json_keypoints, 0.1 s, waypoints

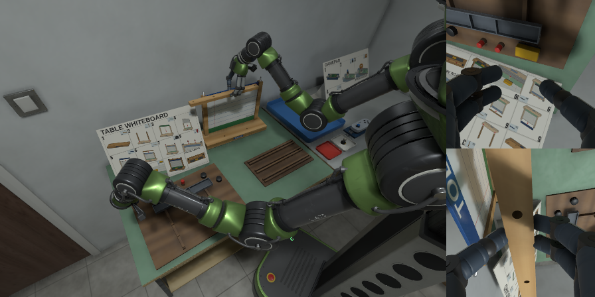R 668 -159 319, 10 29 -95, -92 40 3, 20, tips 0 -19 145, 12 18 147, -12 18 146. L 635 402 204, 26 -41 -87, 38 88 -29, 37, tips 0 28 145, 12 -27 146, -12 -27 146. Base. Camera 183 557 874, 40 -55 -73, -80 -60 1
{"right": {"points": [656.4, -193.2, 433.0, 686.5, -167.1, 318.0, 649.5, -150.9, 319.1], "thumb": [0.0, -19.2, 144.7], "index": [11.5, 18.1, 146.8], "middle": [-11.5, 18.4, 146.5]}, "left": {"points": [603.2, 450.4, 308.7, 645.8, 426.7, 195.4, 623.7, 376.4, 212.2], "thumb": [0.0, 28.0, 145.3], "index": [11.5, -26.6, 146.1], "middle": [-11.5, -26.6, 146.1]}, "base": [0.0, 0.0, 0.000]}

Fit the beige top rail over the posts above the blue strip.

{"right": {"points": [671.8, -256.4, 451.7, 697.4, -226.3, 337.6, 673.1, -216.4, 337.8], "thumb": [0.0, -3.9, 138.6], "index": [11.5, 4.1, 141.9], "middle": [-11.5, 5.5, 141.7]}, "left": {"points": [602.5, 450.8, 308.5, 645.6, 426.7, 195.4, 623.5, 376.4, 212.3], "thumb": [0.0, 28.3, 145.3], "index": [11.5, -26.9, 146.2], "middle": [-11.5, -26.9, 146.2]}, "base": [0.1, 0.0, 0.000]}
